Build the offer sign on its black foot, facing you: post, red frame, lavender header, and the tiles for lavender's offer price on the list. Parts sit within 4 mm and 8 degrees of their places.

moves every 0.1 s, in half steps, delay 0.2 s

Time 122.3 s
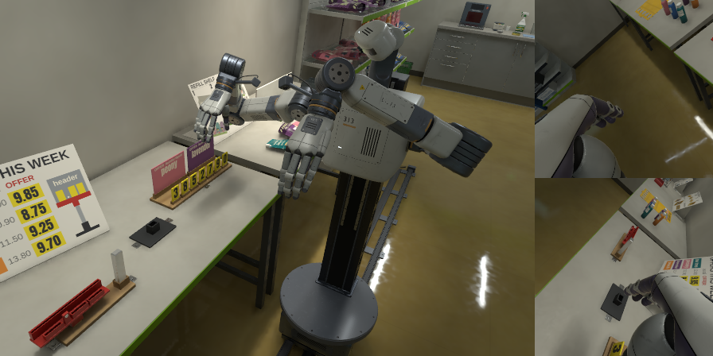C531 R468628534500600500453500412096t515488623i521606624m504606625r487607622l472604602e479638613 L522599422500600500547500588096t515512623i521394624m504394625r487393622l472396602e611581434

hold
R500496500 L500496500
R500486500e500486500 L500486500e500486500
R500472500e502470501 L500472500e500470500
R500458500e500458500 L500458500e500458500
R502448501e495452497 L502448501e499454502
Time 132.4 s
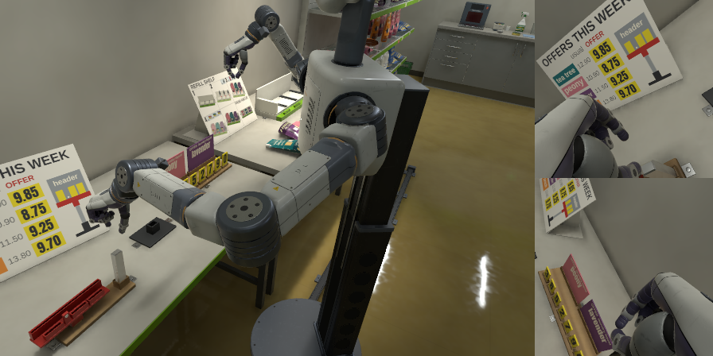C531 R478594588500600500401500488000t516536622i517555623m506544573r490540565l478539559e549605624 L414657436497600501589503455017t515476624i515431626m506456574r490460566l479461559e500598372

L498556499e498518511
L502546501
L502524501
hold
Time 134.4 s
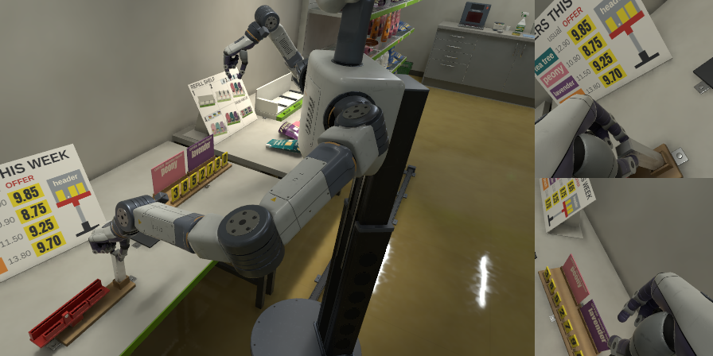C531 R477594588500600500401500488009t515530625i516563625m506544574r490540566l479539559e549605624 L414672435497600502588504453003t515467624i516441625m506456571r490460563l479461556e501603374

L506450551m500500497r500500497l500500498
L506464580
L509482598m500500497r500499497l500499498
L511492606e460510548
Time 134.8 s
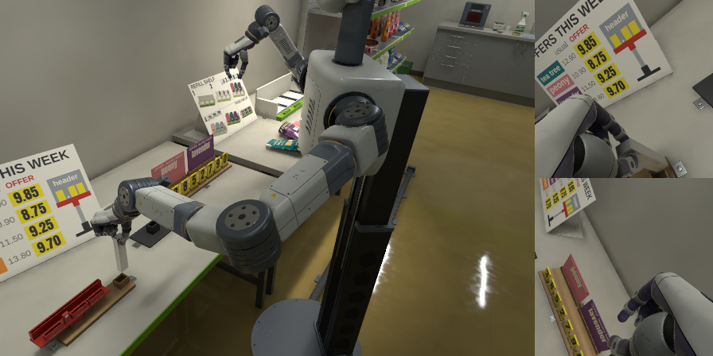C531 R478594588500600500401500488009t515530625i516563625m506544574r490540566l479539559e549605624 L415663444497600502588504453003t515467624i516441625m506456567r490460559l479460554e498601376

L512492605m500500497l500499498e460508553
L512492605m500500497r499499498e461510558
L512492605e462512564
L512494605
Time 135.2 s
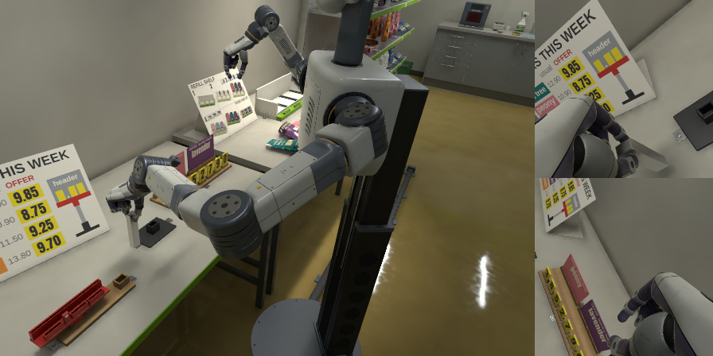C531 R477594588500600500401500488009t515530625i516563625m506544574r490540566l479539559e549605624 L417661463497600502588503453003t515467624i516441625m507456565r490459557l478459552e491602384

L511492602t502486495m500499499r500498499l500499499
L510494596
L509502584
L506518554
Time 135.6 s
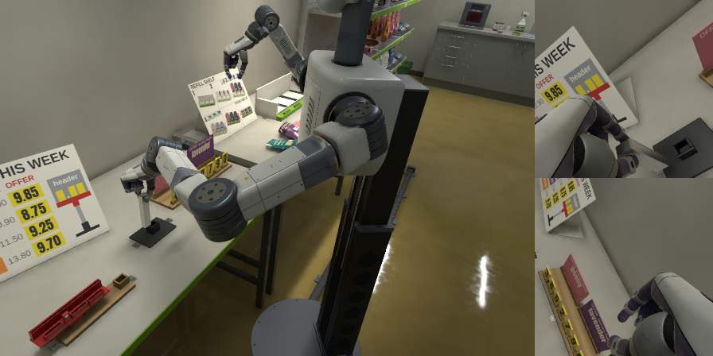C531 R477594588500600500401500488009t515530625i516563625m506544574r490540566l479539559e549605624 L420660485497600502588503453003t515467624i516441625m507455563r490457556l478458551e484605398

L503530521
L500522500
hold
L500500500
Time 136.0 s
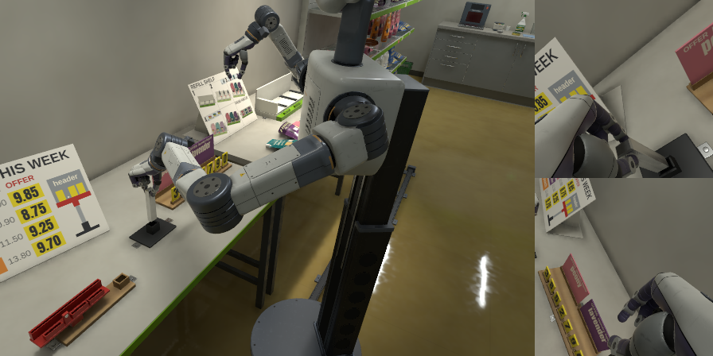C531 R477594588500600500401500488009t515530625i516563625m506544574r490540566l479539559e549605624 L421664494497600502588503453004t515467624i516441625m507455562r490457555l478458550e482609408

hold
hold
hold
L501508498502498501500e501502498
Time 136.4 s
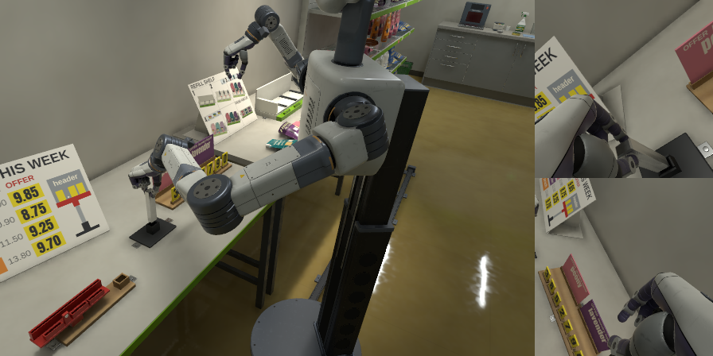C531 R478594588500600500401500488009t515530625i516563625m506544574r490540566l479539559e549605624 L421664494497600502588504453004t515467624i516441625m507455562r490457555l478458550e482609408

L501518498e504506498
L501522498502498501500e504510500
L501522498e503510502
L500526500
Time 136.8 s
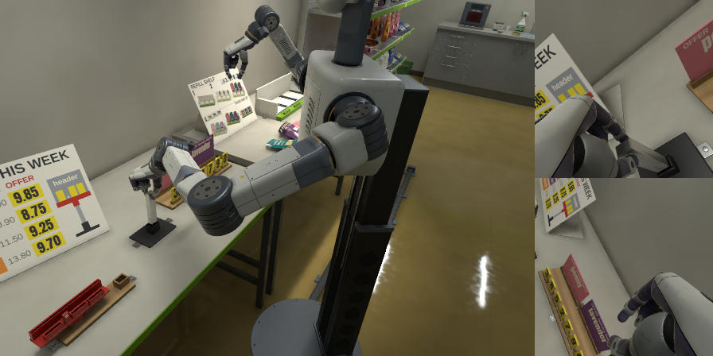C531 R478594588500600500401500488009t515530625i516563625m506544574r490540566l479539559e549605624 L421667494496600503589505454004t515467624i516441625m507455562r490457555l478458550e482610408

L500530500
L500530500
L501528498
L502518501
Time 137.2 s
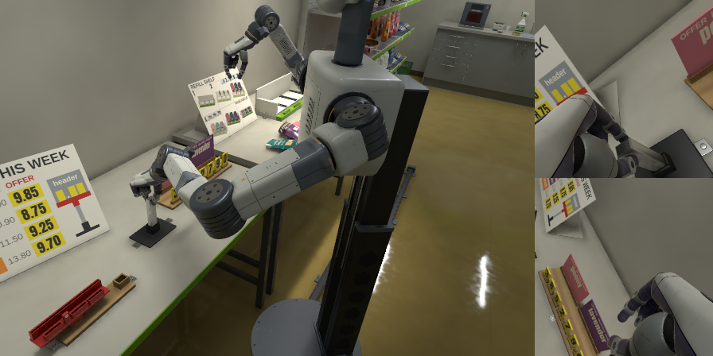C531 R477594588500600500401500488009t515530625i516563625m506544574r490540566l479539559e549605624 L421673494496600503589505454004t515467624i516441625m507455562r490457555l478458550e483613409

hold
hold
L499502497
Lt502489497i502511497
Lt501496499i501504499
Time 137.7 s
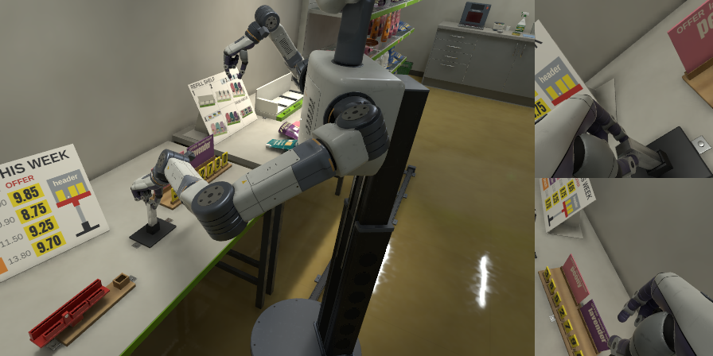C531 R478594588500600500401500488009t515530625i516563625m506544574r490540566l479539559e549605624 L421675494496600503589505454004t515467624i516441625m507455562r490457555l478458550e484614409

L500500500t500501500i500499500
Lt499503500i499497500
L500494500t500505500i499495500
L500474500t500518500i499482499m500501505r500502504l500502504
